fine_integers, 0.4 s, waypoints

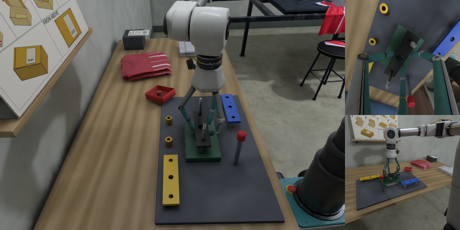R 507 -15 78, 0 1 -100, -100 9 0, 45, tips 0 -34 199, 23 14 198, -22 14 198. Camera 625 473 542, -4 -77 -64, -100 8 -4
50735,-1505,7757,-21201,23154,93,4519,0,-3376,19916,2265,1420,19816,-2232,1430,19836

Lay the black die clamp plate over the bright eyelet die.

50644,-1554,5108,-21192,23138,73,2968,0,-2134,19685,2247,637,19715,-2180,581,19726
